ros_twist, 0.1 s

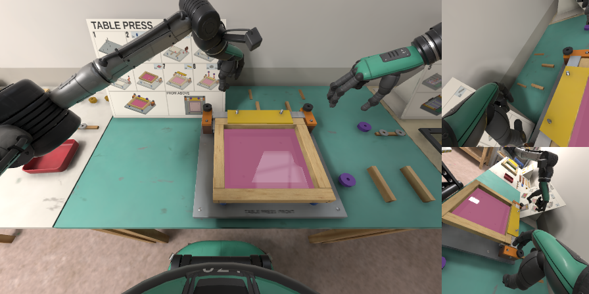R 481 -338 159, 1 1 -100, 26 97 1, 63, tips 15 8 124, 24 86 126, 6 86 126, -10 40 66, -21 39 59. L 582 -31 146, -1 -1 -100, -85 53 0, 24, tips 16 -20 106, 16 -74 108, 6 -43 74, -10 -40 66, -22 -39 59. Base. Head 0 46. Camera 144 -1 441, 57 0 -82, 0 -100 0

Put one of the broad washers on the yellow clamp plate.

right_twist: {linear: {x: -0.006, y: -0.002, z: -0.003}, angular: {x: 0.00, y: 0.00, z: 0.00}}
right_gripper: {position: 0.063}
right_thumb: {thumb_x: 0.000, thumb_y: 0.000, thumb_z: 0.000}
right_index: {index_x: 0.000, index_y: 0.000, index_z: 0.000}
right_middle: {middle_x: 0.000, middle_y: 0.000, middle_z: 0.000}
right_ring: {ring_x: 0.000, ring_y: 0.000, ring_z: 0.000}
right_little: {little_x: 0.000, little_y: 0.000, little_z: 0.000}
left_twist: {linear: {x: 0.000, y: 0.000, z: 0.000}, angular: {x: 0.00, y: 0.00, z: 0.00}}
left_gripper: {position: 0.024}
left_thumb: {thumb_x: 0.000, thumb_y: 0.000, thumb_z: 0.000}
left_index: {index_x: 0.000, index_y: 0.000, index_z: 0.000}
left_middle: {middle_x: 0.000, middle_y: 0.000, middle_z: 0.000}
left_ring: {ring_x: 0.000, ring_y: 0.000, ring_z: 0.000}
left_little: {little_x: 0.000, little_y: 0.000, little_z: 0.000}
cmd_vel: {linear: {x: 0.000, y: 0.000}, angular: {z: 0.00}}
head: {pan: 0.00, tilt: 0.00}
